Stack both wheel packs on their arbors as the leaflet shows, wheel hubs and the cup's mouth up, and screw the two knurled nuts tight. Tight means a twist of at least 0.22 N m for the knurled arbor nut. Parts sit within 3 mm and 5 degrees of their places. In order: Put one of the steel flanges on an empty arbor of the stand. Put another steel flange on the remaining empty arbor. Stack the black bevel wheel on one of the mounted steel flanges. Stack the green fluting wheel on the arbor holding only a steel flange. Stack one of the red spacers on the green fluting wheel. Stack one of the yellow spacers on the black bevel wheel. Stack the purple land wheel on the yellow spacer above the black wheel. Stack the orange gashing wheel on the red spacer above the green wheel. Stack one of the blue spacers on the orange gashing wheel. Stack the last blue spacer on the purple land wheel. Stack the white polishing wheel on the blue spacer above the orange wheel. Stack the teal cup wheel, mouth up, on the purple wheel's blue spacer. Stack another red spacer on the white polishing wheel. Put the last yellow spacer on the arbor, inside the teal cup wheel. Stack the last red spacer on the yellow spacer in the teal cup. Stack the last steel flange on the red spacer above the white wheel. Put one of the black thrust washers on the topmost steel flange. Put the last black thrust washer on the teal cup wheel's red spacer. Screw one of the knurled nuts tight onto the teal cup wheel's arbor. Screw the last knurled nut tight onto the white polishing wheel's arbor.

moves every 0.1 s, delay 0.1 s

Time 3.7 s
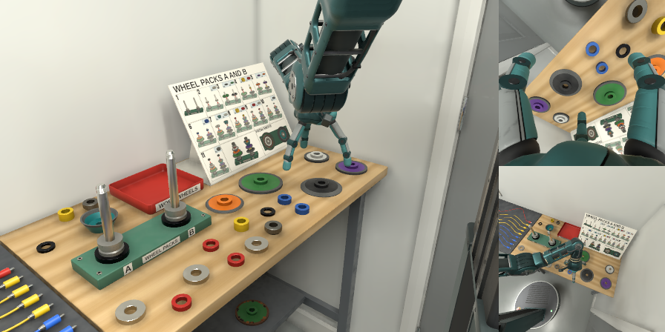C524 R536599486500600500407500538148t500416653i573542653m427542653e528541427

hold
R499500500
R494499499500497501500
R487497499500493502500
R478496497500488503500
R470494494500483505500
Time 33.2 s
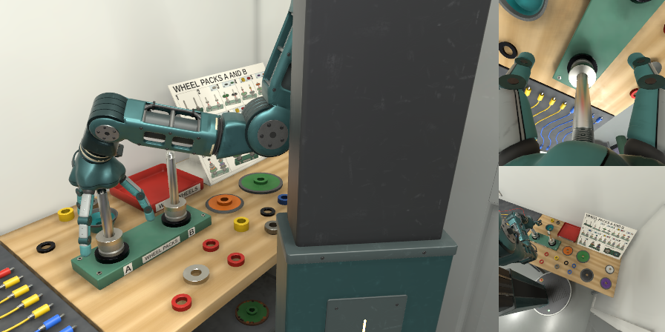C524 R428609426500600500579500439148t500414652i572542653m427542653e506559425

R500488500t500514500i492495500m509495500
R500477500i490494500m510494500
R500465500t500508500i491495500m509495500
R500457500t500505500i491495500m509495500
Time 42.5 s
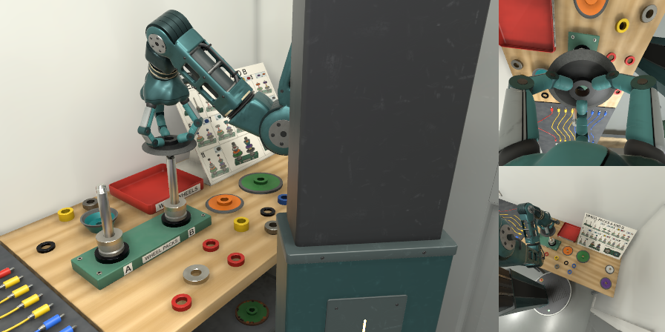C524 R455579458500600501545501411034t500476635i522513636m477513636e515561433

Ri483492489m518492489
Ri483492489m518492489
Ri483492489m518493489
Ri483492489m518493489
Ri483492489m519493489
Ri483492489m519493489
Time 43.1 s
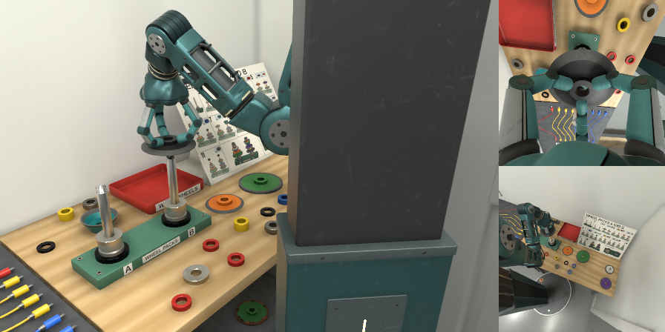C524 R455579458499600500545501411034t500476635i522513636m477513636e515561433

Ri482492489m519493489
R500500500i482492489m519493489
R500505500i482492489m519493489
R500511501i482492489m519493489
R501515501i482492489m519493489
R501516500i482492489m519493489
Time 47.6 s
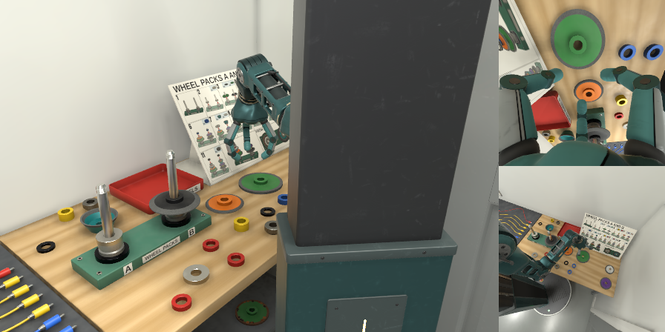C524 R500610510500600499513499401065t500459648i535520648m465520648e532563436

R514529515501502499500
R507521508
R502511503501501500500
hold
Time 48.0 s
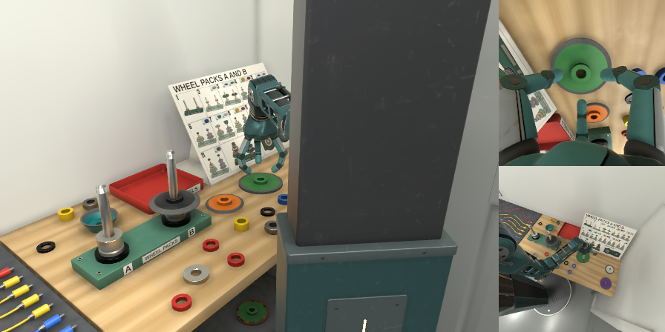C524 R505621516500600499510499401065t500459648i535520648m465520648e531563437

R500500500501500500500
hold
hold
hold
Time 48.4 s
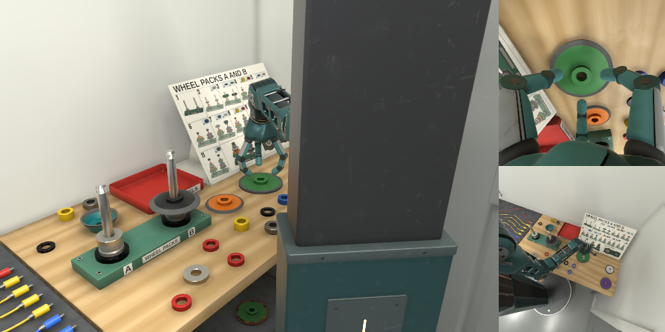C524 R505621516500600500510500401065t500459648i535520648m465520648e532563437

hold
R500507500t500505494i496497493m504497493
R500514500
R500519500t500505493i496498493m504498493
R500518501i496498494m504498494
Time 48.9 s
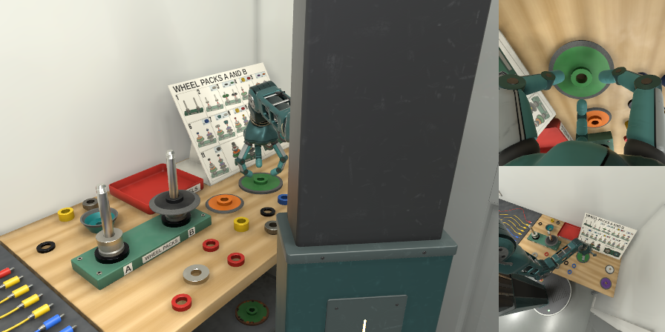C524 R505625516500600500510500401056t500463643i531518642m469518642e531563437

R500516501t500502498i496498496m504498496
R500512500t500501498i496498497m504498497
R500508500t500502497i496498499m504498499
R500504500t500503497i496497500
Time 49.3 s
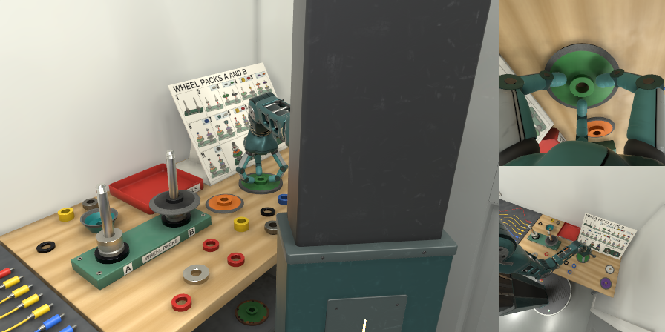C524 R505631516500600500510500401047t500466639i527515637m473515637e531563438

Rt500504498i496497500m505497500
Rt500504499i496497500
R500500500t500503500i498499500m504497500
Rt500502500i500500499m500500499
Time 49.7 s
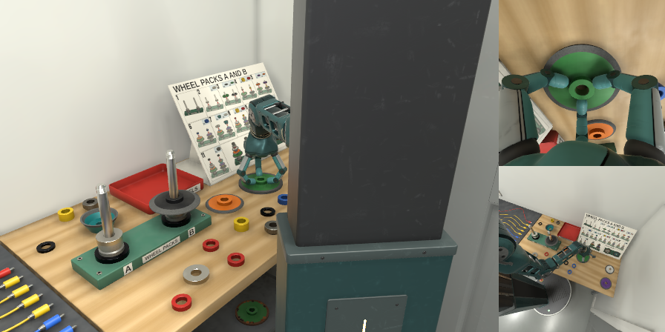C524 R505632516500600500510500401038t500471636i523513637m477513637e531563438

Rt500505500i500500499
Rt500505500
Rt500505500
Rt500503498i493496497m507496497
Rt500507495i486492492m514492492
Rt500511492i482490488m518490488
hold
R500500500m517491489
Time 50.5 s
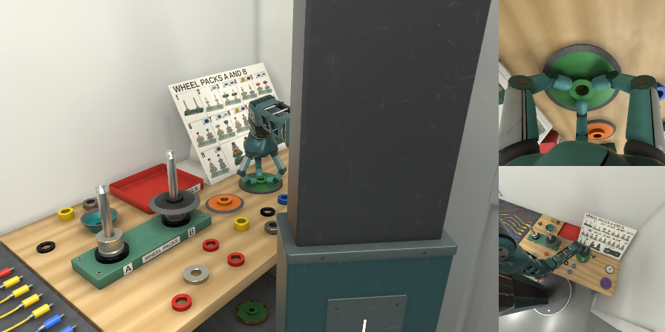C524 R505632516500600500510500401034t500475636i522513636m478513636e531563438

R500499500
R500492500
R498484499
R492476494
R486471487500499500500
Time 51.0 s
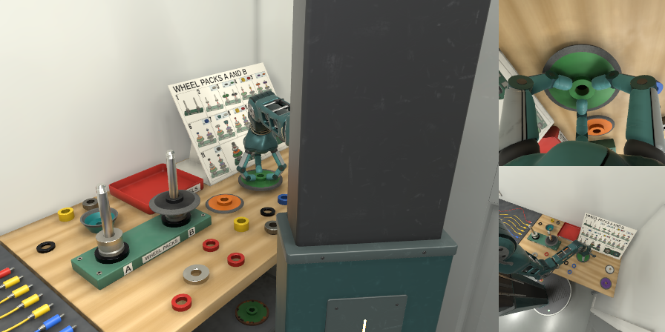C524 R504627515500600500510500401034t500475636i522513636m478513636e532563437

R479465480500498500500
R473461475500497500500
R470460473500497500500
R469460472499497500500
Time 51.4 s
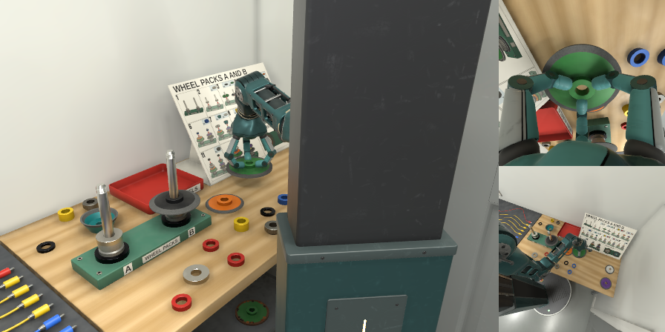C524 R494612506500600501514501401034t500475636i522513636m478513636e532564433

R469459472499497500500
R468460472499496500500
R468461471499495501500
R468461470499494501500
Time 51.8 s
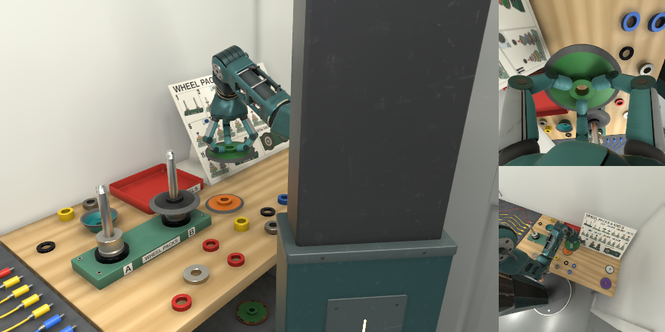C524 R482596494500600501519500402034t500475636i522513636m478513636e530563434

R467462469499494500500
R466464468499494500500
R465467466499494500500
R465471464500494500500
